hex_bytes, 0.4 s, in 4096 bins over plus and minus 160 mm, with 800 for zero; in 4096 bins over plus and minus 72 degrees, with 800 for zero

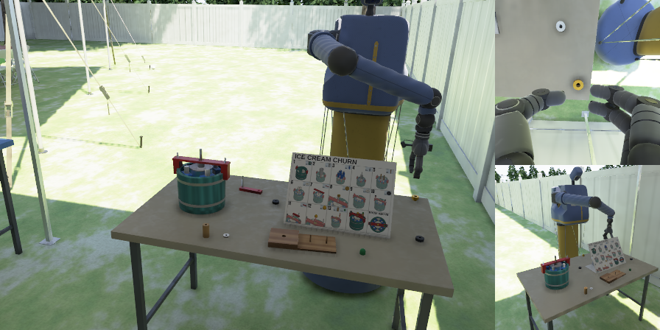R 779 694 1772, -1 100 3, 28 -2 96, 37, tips 0 -30 158, 15 29 160, -15 29 160. Base. Camera 822, 0 35 94, 100 -1 0

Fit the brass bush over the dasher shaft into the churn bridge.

72A83BB827F58037FFC24800800800800800800800800800800800800
